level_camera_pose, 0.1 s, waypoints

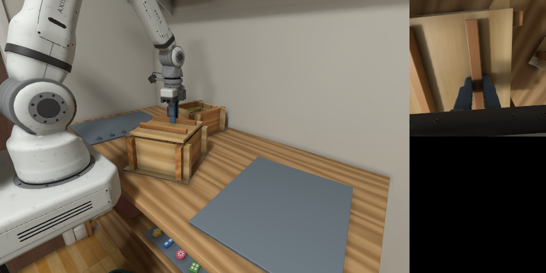R -112 252 757, 0 100 0, 30 0 95, 16. Base. Camera 413, 1 39 92, 100 -2 0
R472563439500600500530500595016 B500500500

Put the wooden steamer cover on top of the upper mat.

R472565439500600500531500595000
